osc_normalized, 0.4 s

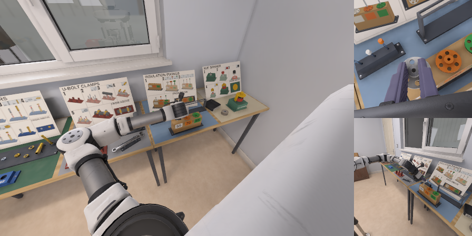R 703 -358 169, 63 -39 -67, -52 -85 0, 16. Base. Camera 239 -46 641, 61 -41 -68, -55 -83 0

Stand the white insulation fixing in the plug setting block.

[0.000, -0.001, -0.236, 0.000, 0.000, 0.000, 1.00, 0.000, 0.000, 0.000]
